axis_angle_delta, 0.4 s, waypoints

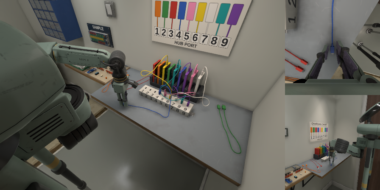R 513 79 29, 0 0 -100, -93 -37 0, 23. Base. Camera 168 -330 534, 58 47 -66, 60 -80 -4

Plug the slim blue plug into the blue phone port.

position: 0.0 0.0 -1.0; rotation: -0.25 -0.67 0.70 0.3; gripper: 1.8
base: 0.0 0.0 0.0
